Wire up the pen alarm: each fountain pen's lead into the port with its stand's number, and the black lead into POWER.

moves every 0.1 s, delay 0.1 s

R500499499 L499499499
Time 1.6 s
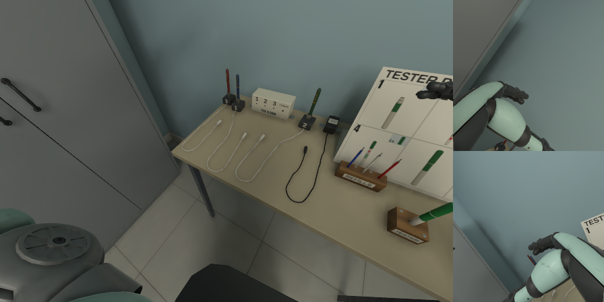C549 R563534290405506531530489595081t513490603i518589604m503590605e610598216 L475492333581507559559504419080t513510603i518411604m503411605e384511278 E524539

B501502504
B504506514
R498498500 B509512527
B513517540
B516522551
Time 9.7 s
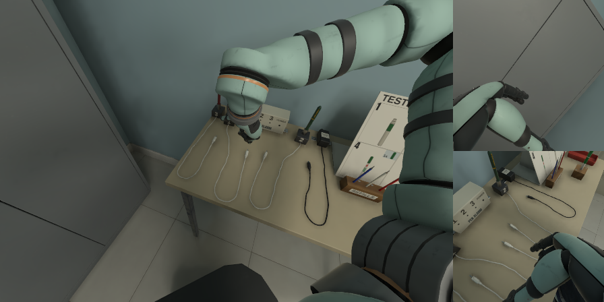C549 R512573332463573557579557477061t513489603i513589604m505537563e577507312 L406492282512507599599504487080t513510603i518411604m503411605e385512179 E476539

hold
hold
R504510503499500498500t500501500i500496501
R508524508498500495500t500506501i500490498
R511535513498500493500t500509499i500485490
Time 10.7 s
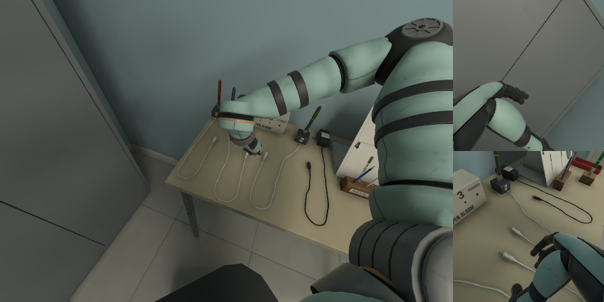C549 R521601341477582552588541475034t513508594i513572594m505537563e572518319 L406492282512507599599504487080t513510603i518411604m503411605e385512178 E476539

R510529509499500495500t500500498i500500501
R507519506500500496500t500504497i500499501m500500499
R504508503500500498500t500500498i500500499m500500501
R502501500t500500499i500501500m500500501
Rt500502499i500498498m500500499
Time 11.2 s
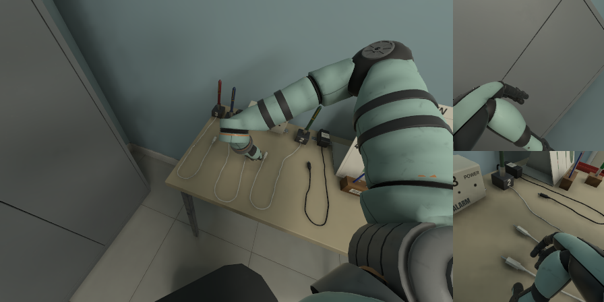C549 R525613346483585551590534474032t513508593i513569593m505537562e568526323 L406492282512507599599504487080t513510603i518411604m503411605e385512178 E476539

Rt500500499i500500499m501500500
Rt500502498i500499499m501500500
R501502502499500496500t501507498i501494500m500500501
R503506505497500490500t501511498i501488500
R504509507496500487500t501510499
R503510507496500486500t501507500i501495500
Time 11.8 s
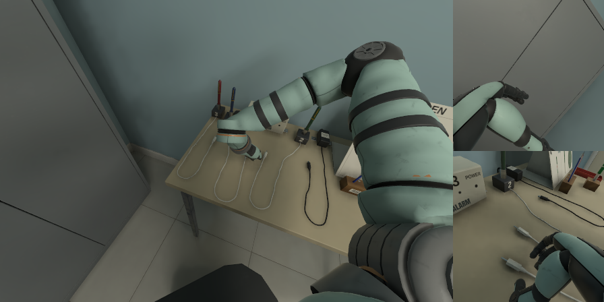C549 R526615347489587549593526473022t514515591i513563592m505537563e564527324 L406492282512507599599504487080t513510603i518411604m503411605e385512178 E476539

R503509505497500488500t499497500i500499499m500500499
R503507503498500491500t500499499i501497498m500500498
R502507501498500492500t500498500i500499500m499500500
R501507500498500493500t501503500m500500501
R500504500499500496500t499500500m500500501
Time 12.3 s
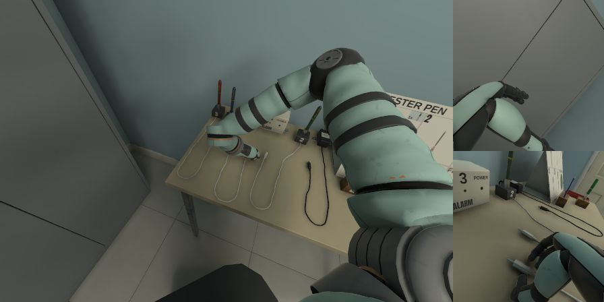C549 R528621349508590543596504472015t514519590i515556591m505537561e552531326 L406492282512507599599504487080t513510603i518411604m503411605e385512178 E476539

R500501499500500498500t500503499i500497499m500500499
R501500499t500505499i501495498m500500497
hold
Rt500501501i500499501m500500502
Rt500503501i500497502
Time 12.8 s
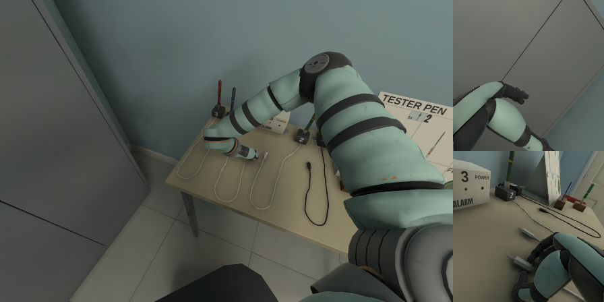C549 R528622349512590542596500472009t515523589i515553590m505536560e549532326 L406492282512507599599504487080t513510603i518411604m503411605e385512178 E476539

Rm500500502
Rt500504501i501496501
Rt500504500i501495500
Ri500495500
Rt499499499i499499499
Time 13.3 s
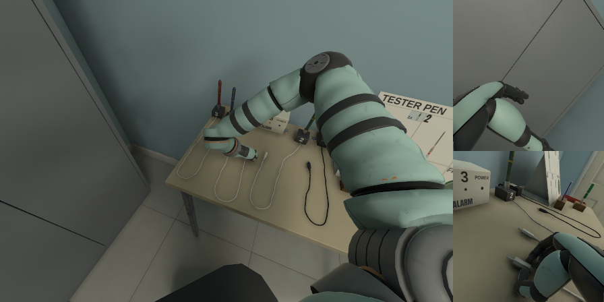C549 R528622349512590542596500472003t515527591i516549592m505536562e549532326 L406492282512507599599504487080t513510603i518411604m503411605e385512179 E476539

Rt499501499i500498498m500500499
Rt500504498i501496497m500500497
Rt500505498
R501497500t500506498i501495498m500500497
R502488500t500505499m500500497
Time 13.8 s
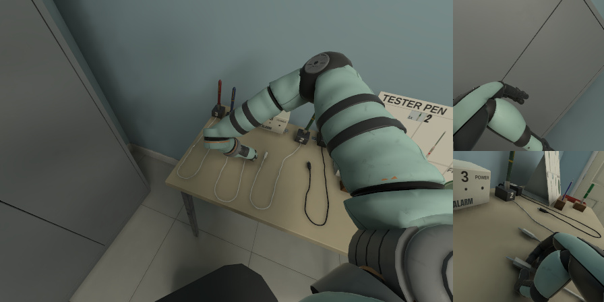C549 R528622349512590542596500472002t515527590i516547591m505536560e549532326 L406492282512507599599504487080t513510603i518411604m503411605e385512178 E476539

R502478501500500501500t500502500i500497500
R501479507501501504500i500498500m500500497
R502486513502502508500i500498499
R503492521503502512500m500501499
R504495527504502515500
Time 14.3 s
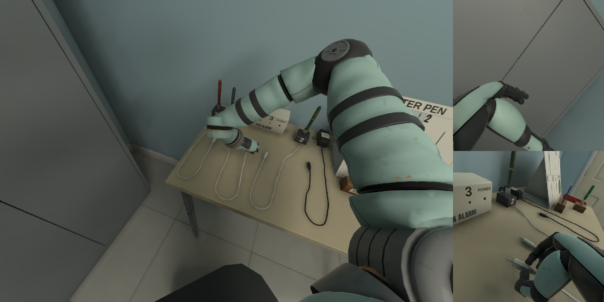C549 R528614353507590543595506471002t515527590i515547592m505536556e554526325 L406492282512507599599504487080t513510603i518411604m503411605e385512179 E476539

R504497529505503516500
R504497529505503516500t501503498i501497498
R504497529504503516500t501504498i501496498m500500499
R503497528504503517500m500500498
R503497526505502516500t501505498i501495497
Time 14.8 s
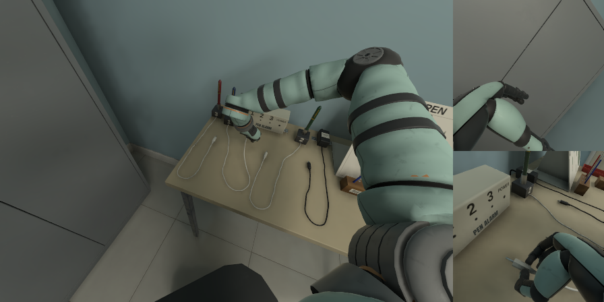C549 R529613369484585550587536467002t515527590i516547591m505537555e568529324 L406492282512507599599504487080t513510603i518411604m503411605e385512178 E476539

R503497524504502514500
R502498517503502510500m500501499
R501498511503501507500t501506498i501494498
R501498505t500505498i500495498
Rt500503499i500497499
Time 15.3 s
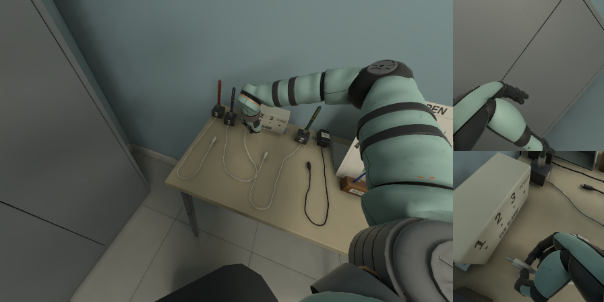C549 R529612381468576556575557467002t515528590i516547591m505538553e575533322 L406492282512507599599504487080t513510603i518411604m503411605e385512178 E476539

Rm500499501
Rm500499502
R501498500
R504498507m500500502
R506498514500501501500
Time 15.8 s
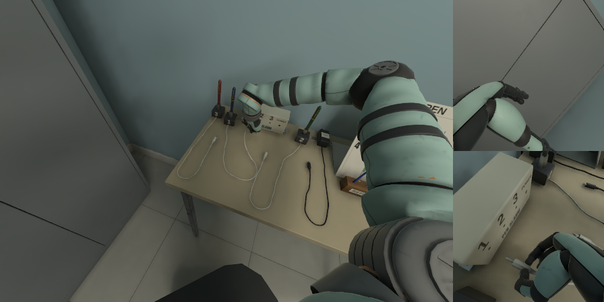C549 R530612382467576557575557467002t515527590i516547592m505537555e576533322 L406492282512507599599504487080t513510603i518411604m503411605e385512178 E476539

R506498514
R505498510500500500500
R504497508
R503498506
hold
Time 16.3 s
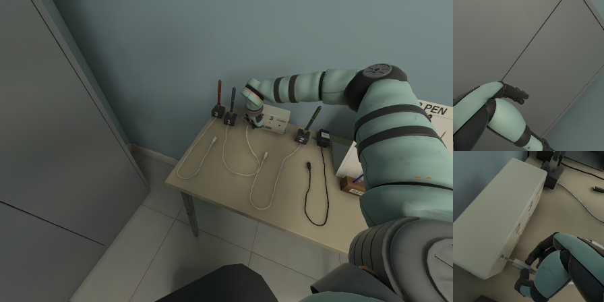C550 R532612388467576556575558466002t515527590i516547592m505537556e574535323 L406492282512507599599504487080t513510603i518411604m503411605e385512178 E476539

Rt501503499
Rt501504499
Ri501496498m500500499
Rt502507497i501493496
R501498500t503515492i503486490
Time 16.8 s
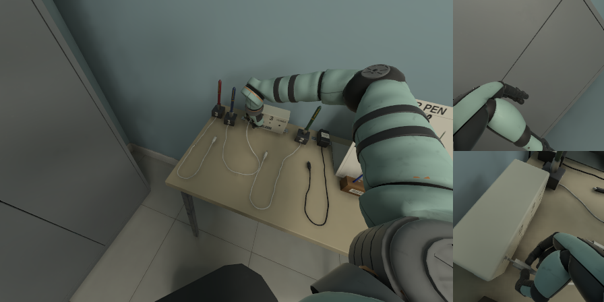C549 R533612389467576557575558467002t514528590i516547592m505537556e574535323 L406492282512507599599504487080t513510603i518411604m503411605e385512178 E476539

R501498501t504524484i505479482
R502499502t505527480i507476478m500500499
R502499504t505527480
R503499505i507475478m500500498
R504500505i507475477
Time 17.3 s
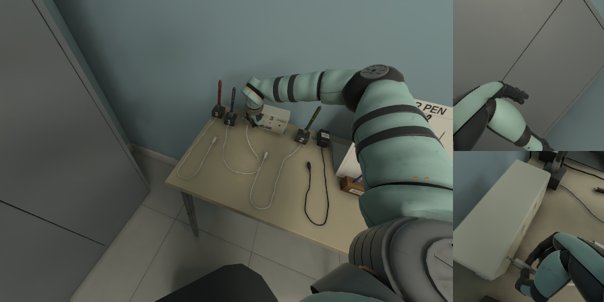C549 R533611390467575557575558467001t515529590i515547592m505537554e574535324 L406492282512507599599504487080t513510603i518411604m503411605e385512179 E476539

R505499506
R505499507
R505500508
R505500509
R504499508
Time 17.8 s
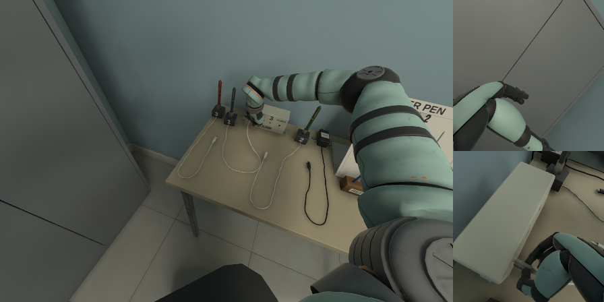C549 R534611393467576557575558467000t513530590i515548592m505537553e573536325 L406492283512506599599504487080t513510603i518411604m503411605e385512179 E476539

R505500509
R504500509
hold
R503500506
R503500504
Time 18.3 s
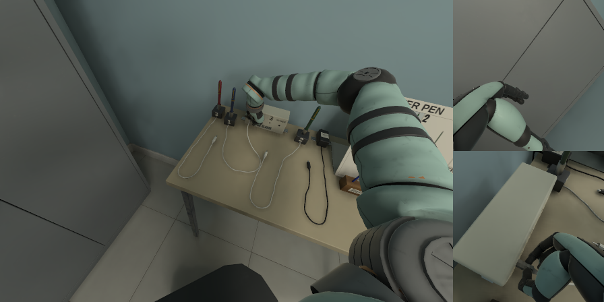C549 R534611394467576556575558466000t512530590i515548593m505537553e572537326 L406492283512506599599504487080t513510603i518411604m503411605e386511180 E476539

R502500503
hold
hold
hold
R502500501t506522484i506476480m500501499
R501500499t505519488i505479484
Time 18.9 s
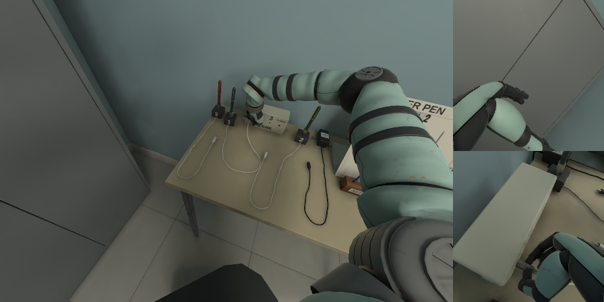C549 R534611393467576557575558466000t512530590i515548593m505537553e572536325 L406492283512506599599504487080t513510603i518411604m503411605e385512179 E476539

R500500497t505515491i504482488m500501499
R499500496t504511494i503486491m500501499
R499499496t502507496i502491494m500500499
R500499497t501506497i501493496
Rt501505498i501494497m500499501
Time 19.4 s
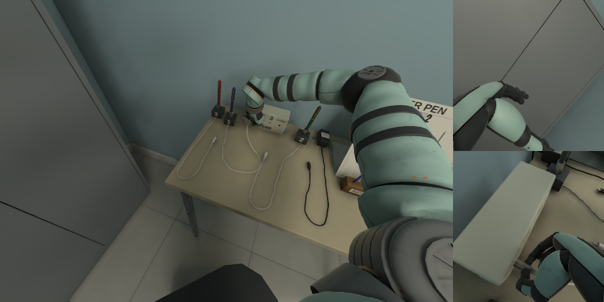C550 R533612391467575557575558467002t514528590i516547592m505539551e573535323 L406492282512507599599504487080t513510603i518411604m503411605e385512178 E476539

Rt501504498i501495497
Rt500503498i500497498
R500498498t500501499i500499499m500500499
R500497496t500499500i500501500m500501499
R502491489i500501500
R504486480500500499500t500498500i500502500
R507489469499501497500t500496500i499506500m500499503e512485493
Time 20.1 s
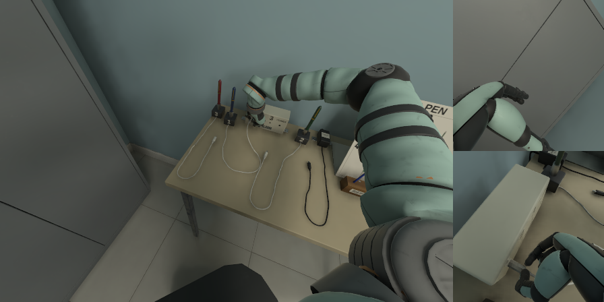C550 R534609388467576557575557467004t514527590i515548592m505539551e575534323 L406492282512507599599504487080t513510603i518411604m503411605e385512178 E476539

R509497459498502494500t500494500i499509499m500498506e511486493
R509502454498501492500t500496500m500500506e509488494
R509505453498501492500m500499506
R509506453497502491500i500501500m500500505
R509507453497502491500m500499504
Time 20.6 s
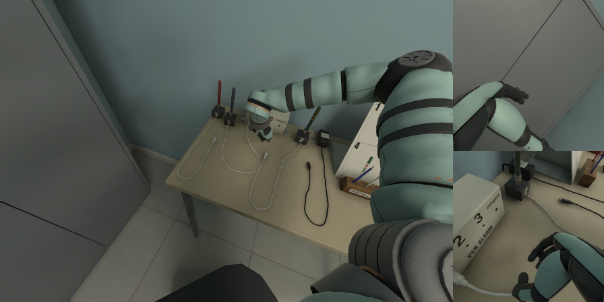C549 R539610366478580556580547464013t514522590i514557591m505537559e582527319 L406492283512507599599504487080t513510603i518411604m503411605e385512178 E476539

R509506456498502492500m500500503
R508505461498502493500
R506503471498501494500
R504502481498501496500
R502501490
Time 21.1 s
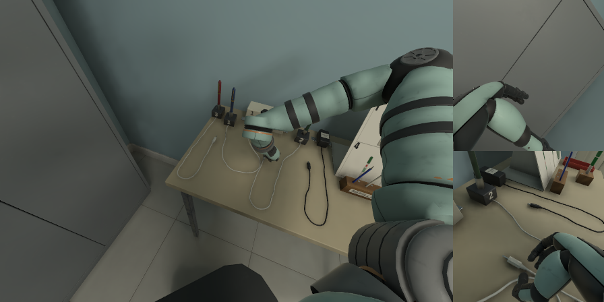C549 R543613346490584554585535460013t514522590i514557591m505537562e582526318 L406492283512507599599504487080t513510603i518411604m503411605e385512179 E476539

hold
R501499499
hold
R501499500500500499500t500502500i500497500
R502502503498500495500t500501500i500499500
R503505506496500491500t500504499i500496499m500500498
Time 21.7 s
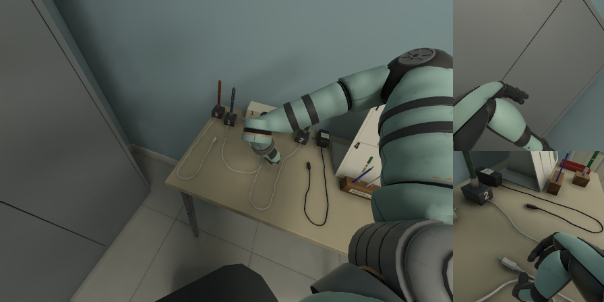C549 R544614345493585552585533459011t514522590i514556591m505537562e582526319 L406492283512507599599504487080t513510603i518411604m503411605e385512179 E476539

R504508509494500488500t500501500i500500501m499500500
R505509510494500487500t500501500i500498500m500500499
R504508508495500489500t500500501i500500501m500500501
R503507504496500491500i500498499
R502507501496500492500i500500499
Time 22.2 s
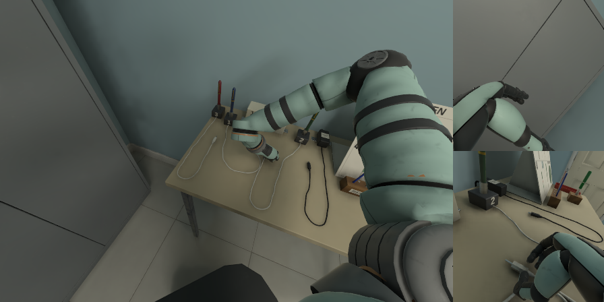C549 R546619349511590543590509457009t514524590i515554592m505537562e570529323 L406492283512507599599504487080t513510603i518411604m503411605e385512178 E476539

R501507500497500492500i500500499
R500505500i500501500
Ri500500501
R501499499500500500500
hold
Rt500502500i500497500
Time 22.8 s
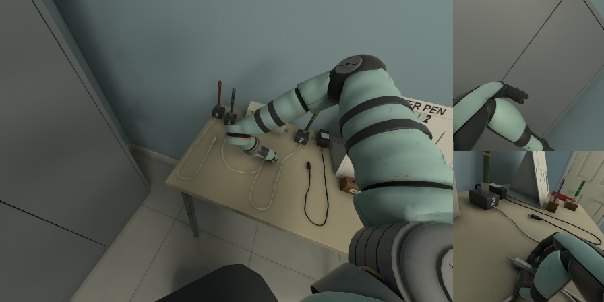C549 R547622349519590540590500457008t514524590i515554592m505537562e563532325 L406492283512507599599504487080t513510603i518411604m503411605e385512179 E476539

Rt500505500i500495500
hold
Ri501495500
Rt500497500i500499500
Rt500500499i500497498
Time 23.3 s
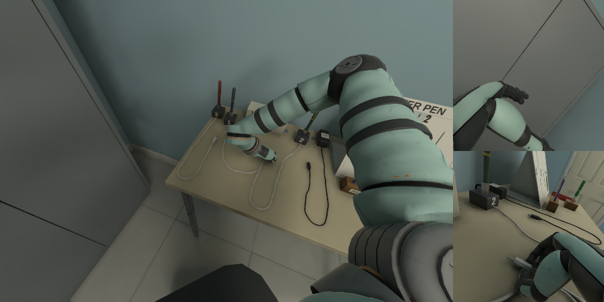C549 R547622349519590540590500457003t515528591i515549592m505537562e564532325 L406492283512507599599504487080t513510603i518411604m503411605e385512179 E476539

Rt500504498i501494497m500500497
Rt500506498i501493497
R501497499i501495498
R501487500t500503499i500497499m500500497
R500478501
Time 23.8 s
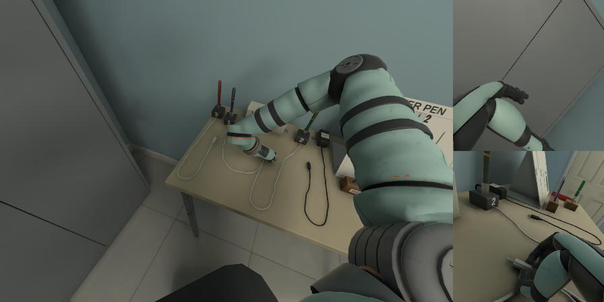C549 R547621349519590540590500457002t514527590i515547591m505537559e564532325 L406492283512507599599504487080t513510603i518411604m503411605e385512178 E476539

R499480506501499504500m500500497
R499486511502499508500
R498492518504499511500
R496496524505499514500
R496497526506499516500
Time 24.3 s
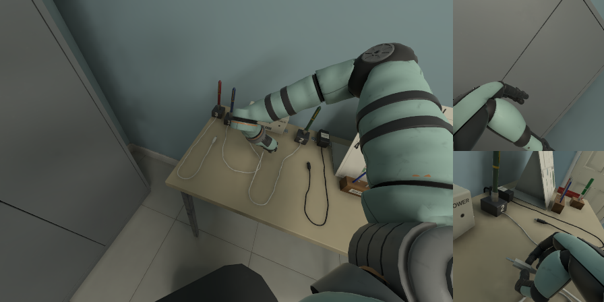C549 R545614356506590544590514458002t514527590i515547592m505537556e570526323 L406492283512507599599504487080t513510603i518411604m503411605e385512179 E476539

R496496526506499516500t501504498i501496498
R495496525506498516500t501505498m500501499
R495497525506498516500i501495498m500501498
R496498523505499515500t501506498i501495497
R496498521505499514500i501494497m500500498
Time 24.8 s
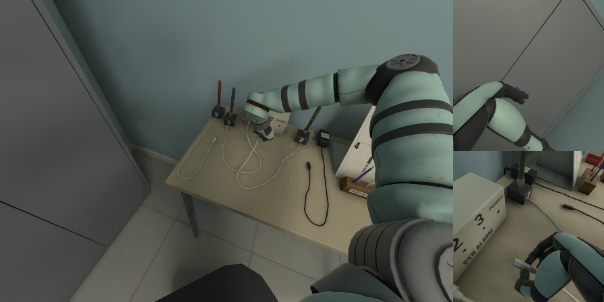C549 R541613371479583552582544463002t515528590i516547592m505538554e580529320 L406492283512507599599504487080t513510603i518411604m503411605e385512178 E476539

R497498516504499511500
R499498510503499507500
R499498504i501495498
R500498500t500503499i500497499
Rt500502499m500500501
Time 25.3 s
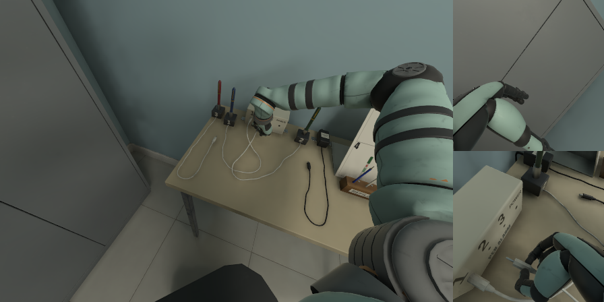C549 R539612378467576556575557467002t515528590i516547592m505537553e584532319 L406492283512507599599504487080t513510603i518411604m503411605e385512178 E476539

Rm500500502
R501499500
R503499506500501500500m500500502
R505498511
R505498512501501500500
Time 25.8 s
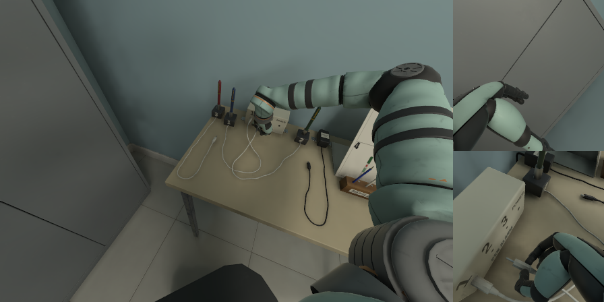C549 R540612380468576556575557466003t514527590i515547592m505537555e583532319 L406492283512507599599504487080t513510603i518411604m503411605e385512178 E476539

R504498510
R503498507
R502498505
R502498504
R502498504
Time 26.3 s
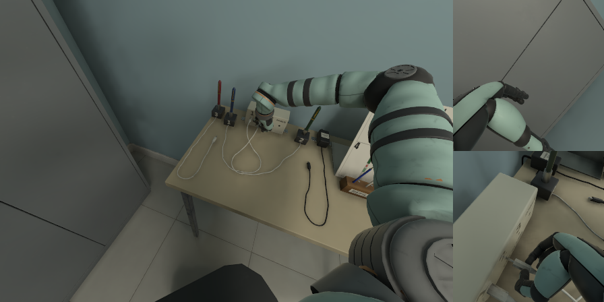C549 R542612385468576557575557466003t514527590i515547592m505537555e582533320 L406492283512507599599504487080t513510603i518411604m503411605e385512178 E476539

hold
R501499500
Rt501503499i501496498
hold
Rt501506498i501494497
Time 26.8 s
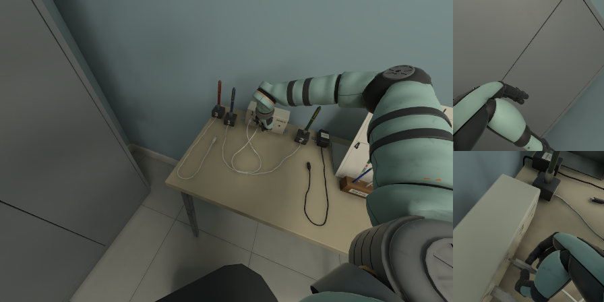C549 R542612386468576557575557466003t514527590i515547592m505537556e582533320 L406492283512507599599504487080t513510603i518411604m503411605e385512179 E476539

Rt501512494i502489492
R501498500t503520488i504482486
R502498502t504526482i505477480m500500499
R502498504t505526481i505476478m500500498
R502499504t505527481
